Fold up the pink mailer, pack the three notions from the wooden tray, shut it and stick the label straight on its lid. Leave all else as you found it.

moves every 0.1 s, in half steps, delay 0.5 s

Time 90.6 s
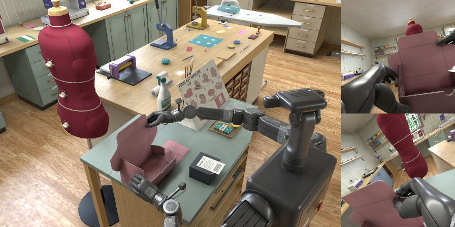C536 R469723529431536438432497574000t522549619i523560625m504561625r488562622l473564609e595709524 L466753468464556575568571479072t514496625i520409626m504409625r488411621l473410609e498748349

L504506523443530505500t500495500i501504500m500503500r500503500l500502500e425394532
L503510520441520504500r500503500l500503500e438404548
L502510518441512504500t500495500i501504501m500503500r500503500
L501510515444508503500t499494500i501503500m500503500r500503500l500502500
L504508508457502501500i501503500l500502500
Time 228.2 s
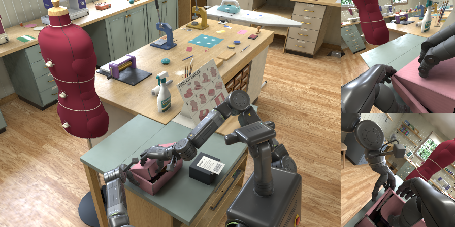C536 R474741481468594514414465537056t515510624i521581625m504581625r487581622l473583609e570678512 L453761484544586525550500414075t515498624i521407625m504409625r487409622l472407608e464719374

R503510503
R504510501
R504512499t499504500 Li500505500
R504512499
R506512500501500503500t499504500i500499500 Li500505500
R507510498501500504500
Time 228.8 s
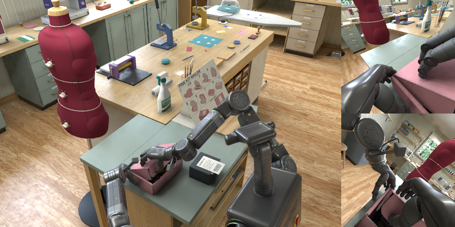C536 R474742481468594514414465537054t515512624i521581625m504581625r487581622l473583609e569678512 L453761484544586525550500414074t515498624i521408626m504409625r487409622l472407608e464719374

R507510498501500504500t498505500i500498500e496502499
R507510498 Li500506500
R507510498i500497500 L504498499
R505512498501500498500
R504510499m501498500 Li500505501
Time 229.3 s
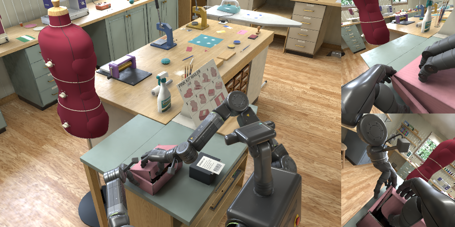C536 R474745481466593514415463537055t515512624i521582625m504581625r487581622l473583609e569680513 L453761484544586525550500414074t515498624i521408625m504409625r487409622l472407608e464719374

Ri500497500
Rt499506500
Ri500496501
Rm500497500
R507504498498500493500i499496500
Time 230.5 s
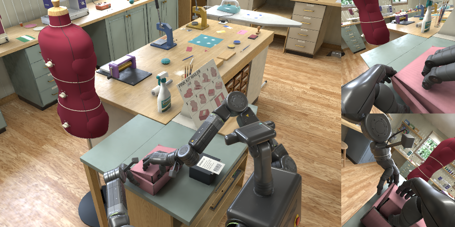C536 R477748479472595512412469538054t515512625i521581626m504582626r487581622l473583609e568679512 L453761484544586525550500414073t515498624i521412626m504409625r487409622l472407608e464719374

R504518499i501497500e492518510
R504520499e489526513
R502516501t500503500e493520512 Li499499500
R502504501499498497500
R506476500t501502500i501497499
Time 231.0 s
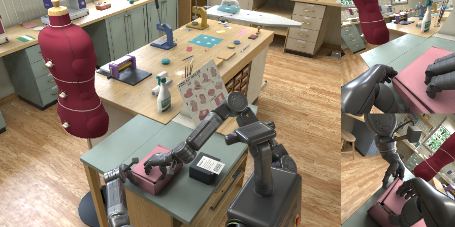C536 R479751478483598507410482539051t515514624i520580626m504581625r487581622l473583609e567680512 L453761484544586525550500413073t515498624i522411626m504409625r487409622l472407608e464719374

R513436500m500498500
R515420501t501500501i500501500m500502501
R513452498t500497501i500503501m500503501e518480496
Rt500497500
hold
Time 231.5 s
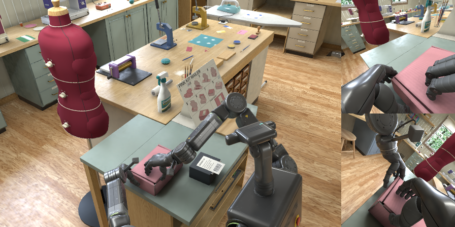C536 R479751478484599507409483538049t515515624i521579626m504579625r487581622l473583609e568682514 L453762484544586525550500413074t515498624i521409626m504409625r487409622l472407608e464719374

hold
Rt500499500
R506500502
R518526509500498500500
R533556516499494497500
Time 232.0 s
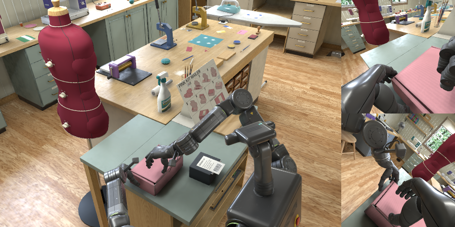C536 R481740478484599507409483538051t515514624i522580626m504580626r487581622l473583609e572678514 L453761484544586525550500413074t515498624i521409626m504409625r487409622l472407608e464719374

R533556508
R525538496e499510508
R514524490e494504500
R509516493e492506499
R505518498e491508501
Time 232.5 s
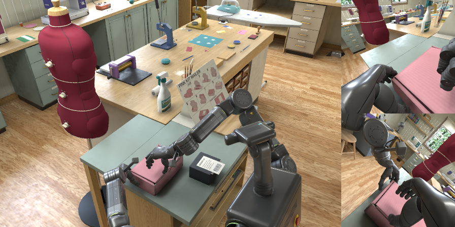C536 R483744479485599507409483537053t515513624i522580626m504580626r487581622l473583609e573680517 L453761484544586525550500413074t515498624i521409626m504409625r487409622l472407608e464719374

R502516501
R502512501
Ri499501500
R504500501
R502486501
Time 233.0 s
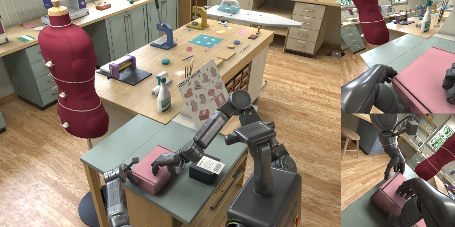C536 R488753478485599506408484536053t515513624i522580626m504582626r487581622l473583609e572682518 L453761484544586525550500413074t515498624i521409626m504409625r487409622l472407608e464719374

R502452505
R505422508e531472496
R506438506e525476496
R504476501
hold
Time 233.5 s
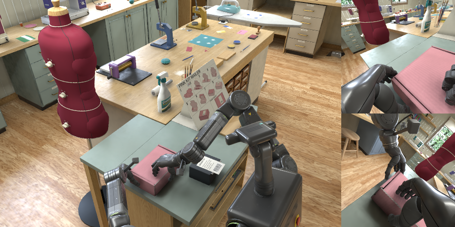C536 R488753478485599506408483536053t515513624i521581626m504581625r487581622l473583609e573682518 L453762484544586525550500413074t515498624i521409626m504409625r487409622l472407608e464719374

hold
R504494508502498507500t500502500i500498500m500497500r500498500l500498500 L493474491500494500500
R505488515505498515500t500508500i500492500m500492500r500492500l500492500 L483446481499486502500
R507486517506498519500t500504500i500495500m500495500r500494500l500494500 L483426481
R507488517506498519500t500506499m500499499r500494500l500494500 L486426484499500502500t500497500i500501500m500503500r500502500l500503501
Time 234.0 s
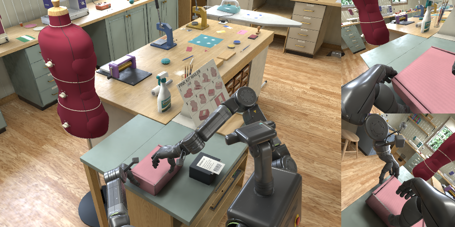C536 R488742480485599506408484536053t515513624i521581626m504581626r487581622l473583609e577678517 L453761484544586525550500413074t515498624i521409626m504409625r487409622l472407608e464719374

R503490520506498519500t500501500i500497500m500497500r500498500l500499500 L491444478498520512500t500495500i500504500m500505500r500504500l500505501
R503488520506498519500t500503500i500494500m500495500r500495500l500495500 L498466465496540524500t500495500m500505500r500504500l500504501
R504488518507498517500t500503500 L503476456494548528500t500495500i500504500m500505500r500505500l500506500
R505488517507498517500t500504500m500497500l500497500 L506476455494550528500t500496500i500504500m500505500r500505500l500506500
R505488517506498519500t500501500i500498500m500499500e515512516 L506476455494550530500t500496500i500504500m500505500r500505500
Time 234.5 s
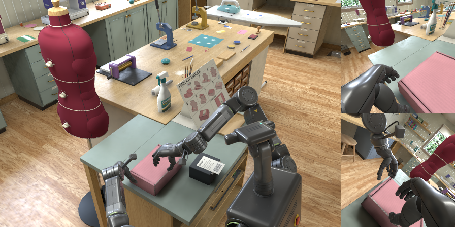C536 R488740482475596509410473533042t515518624i521575626m504575626r487575622l473577609e582679521 L450750481541587528555500417074t515498624i521409626m504409625r487409622l472407608e465713371

R505490517506498519500t500505499i500496499m500498499e515514516 L507478456494550530500t500496500i500504500m500505500r500505500l500505500
R505490517507496517500t500501500i501500500m500499500e515518518 L507476456494550530500t500496500i500504500m500505500r500505500l500505500e503484497
R504490518507496517500t500502500i500499500m500499500e514520520 L506478455492550529500t500496500i500505500m500505500r500505500l500505500e504482495
R504486518506498519500t500500501i500502500m500501500 L506474453494550530500t500496500i500504500m500505500r500505500l500505500
R505490517504498518500 L506480453494548528500t500496500i500505500m500505500r500505500l500505500
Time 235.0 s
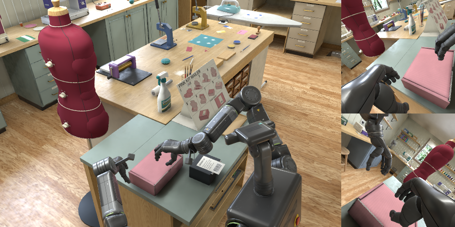C536 R488737488458590514415456530032t515522624i521569626m504570625r487569622l473572609e586682525 L448742470528595510519505402060t515491624i521415626m504417625r487416622l473417609e465713369

R502492511503498514500 L504484465495536519500t500496500i500505500m500505500r500506500l500505500
R501494509503500510500 L504488478495524513500t500496500i500506500m500505500r500506500l500505500
R502496505 L503492491497512508500t500496500i500506500m500505500r500506500l500505500
Lt500495500i500506500m500505500r500506500l500505500
R503498499 Lt500495500i500506500m500505500r500506500l500505500
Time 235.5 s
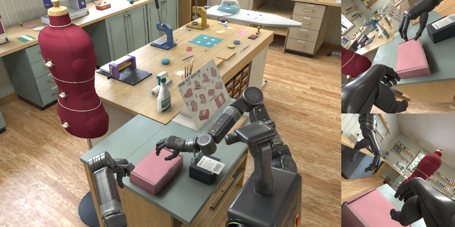C536 R488734493443580518423441524029t515525624i521568625m504569625r487569622l473572609e591687530 L448736457502600498472498404047t515485624i521421626m504425625r487424622l472425609e466710367

Lt500495500i500506500m500505500r500506500l500505500
L503498499t500495500i500506500m500505500r500506500l500505500
Lt500495500i501506500m500505500r500506500l500505500
Lt500495500i501506500m500505500r500506500l500505500
L503498499t500495500i500506500m500505500r500506500l500505500
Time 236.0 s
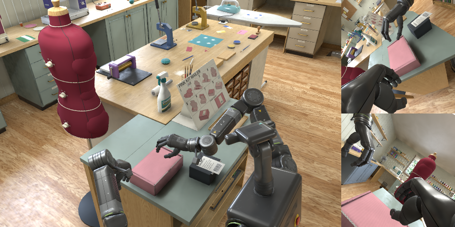C536 R488733495439577519427436523030t515525625i521569625m504570625r487569622l473572609e591689532 L448734452492600496458493410032t515478624i521430626m504433625r487433622l472432609e466709366

Lt500495500i500506500m500505500r500506500l500505500
Lt500494500i500507500m500505500r500505499l500505500
Lt500494500i500507500m500505500l501504500
Lt500494500m500505500
Lt500494500 B497500498
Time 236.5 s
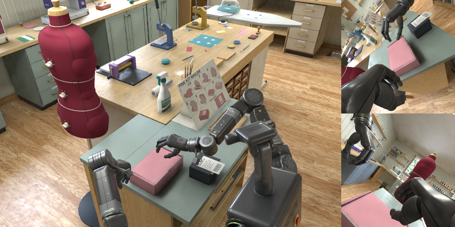C536 R488733495439577519427436523030t515525625i521569625m504570625r487569622l473572609e591689532 L448734452492600496458493410016t515471625i521440626m504441625r487443622l472440609e466709366

Lt499494500 B488500490
Lt500497499i500502499 B475501480
Lt500493497i499505498m500502499 B463502470
Lt501488495i499508497m500503498 B453503462
Lt501492497i499505498m500502499 B445504456
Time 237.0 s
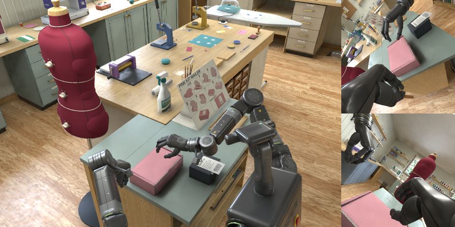C536 R488733495439577519427436523030t515525625i521569625m504570625r487569622l473572609e592689531 L448735452492600496458493410000t516463625i521449626m504448626r487449621l473447609e466709366

L503500499t501497499i500503499m500501500 B440504452
B438504450
B440504451
B444504454
B449504458
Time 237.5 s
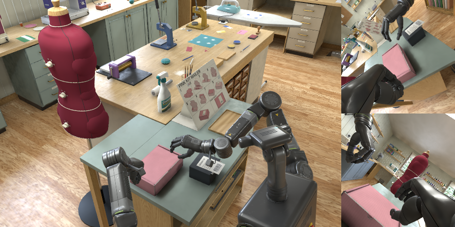C536 R512733493441577525430436530030t515525625i521569625m504570625r487569622l473572609e623688516 L468734455492600497449493415000t515458624i521449626m504451625r487449621l473447609e478709367

B458503466
B469501476
B483500486
hold
hold
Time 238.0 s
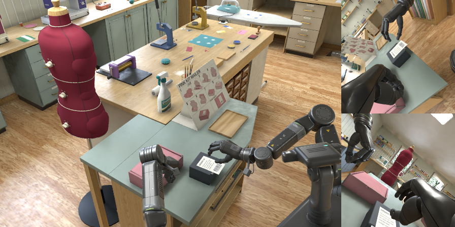C536 R552733484446577535436436543030t515525625i521569625m504570625r487569622l473572609e665689488 L503734454491600498434493425000t515459624i521449626m504451625r487449621l473447609e496709367

Li500503499
hold
R506492494502500501500
Li499503499
hold
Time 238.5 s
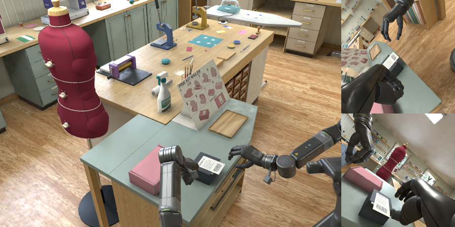C536 R566733479449577539439436547030t515525625i521569625m504570625r487569622l473572609e675689479 L514734453491600499429493430000t515459624i521449626m504451625r487449621l473447609e501709366

hold
hold
hold
R508538503510496512500
R510578508518490526500e503602546
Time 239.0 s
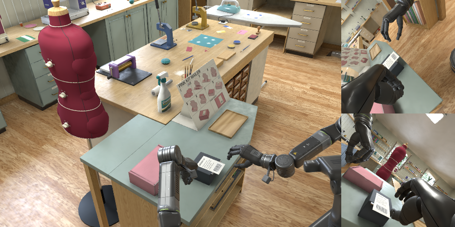C536 R566733479449577539439436547030t515525625i521569625m504570625r487569622l473572609e675689479 L514734453491600499429493430000t515459624i521449626m504451625r487449621l473447609e501709366

R503598514519488530500e496626545
R497588514519488530500e493614531
R497556508512492519500
R501514498
hold
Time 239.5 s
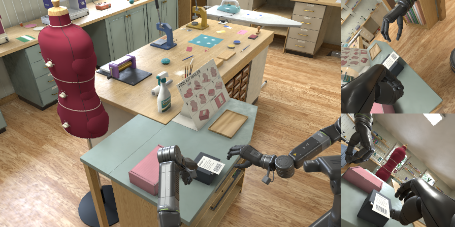C536 R566739480444571542442430542030t515525625i521569625m504570625r487569622l473572609e676699483 L514734453491600499429493430000t515459624i521449626m504451625r487449621l473447609e501709366

hold
R480500514
R461502526 Lt500497499
R456504527e466502500 Li500502499
R465502521e470500500
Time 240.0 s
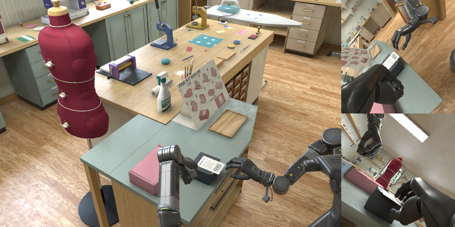C536 R565753482430556544453417530030t515525625i521569625m504570625r487569622l473572609e675715487 L514734453491600499429493430000t515459624i521449626m504451625r487449621l473447609e501709366

R478498513e481500500 Li500502499
R489496507e490500498
R497496503
Li500503499
Lt501496499
